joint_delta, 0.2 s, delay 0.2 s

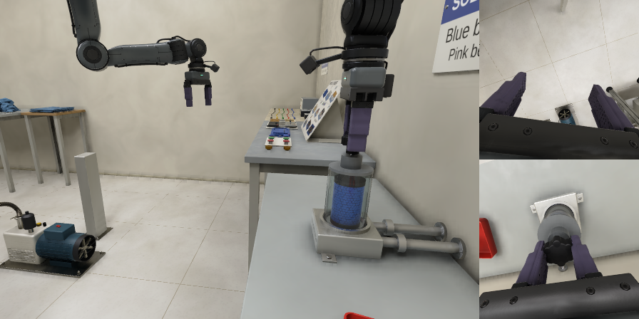R joints 29 50 -26 56 -77 -34 109, 454 -534 199, 0 0 -100, 60 80 0, 37. L joints -4 -1 -4 106 11 -101 108, 409 220 220, 2 -5 -100, -90 -43 1, 94. Torso joints 685. Base. Camera 67 -870 297, 42 87 -27, 90 -43 0

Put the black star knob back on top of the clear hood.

R482479560489490459763463
